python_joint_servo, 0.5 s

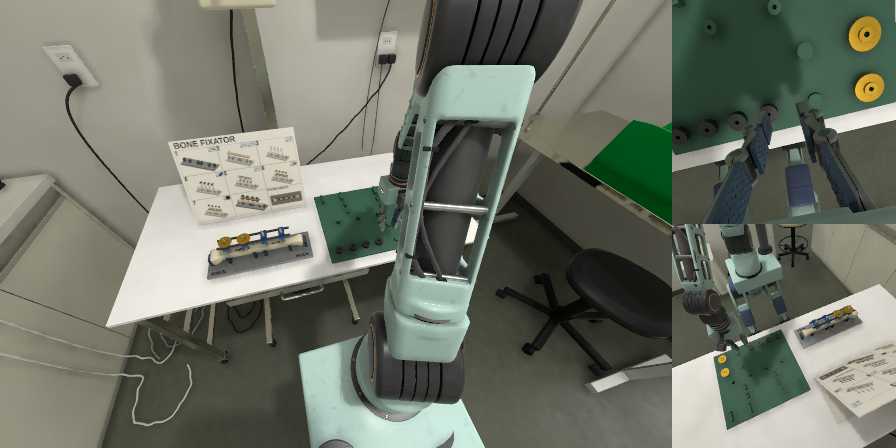R joints 18 23 -7 117 4 40 -28, 414 -175 856, 0 0 -100, 0 -100 0, 32. Torso joints 289. Base. Camera -5 115 1421, 62 -16 -76, -26 -97 0
arm.servo_j([0.316, 0.401, -0.129, 2.047, 0.076, 0.697, -0.489])
arm.gripper.move(0.032)
torso.move(0.289)
base.move(0.000, 0.000, 0.000)

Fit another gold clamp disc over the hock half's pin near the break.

arm.servo_j([0.528, 0.534, -0.139, 1.906, 0.100, 0.702, -0.719])
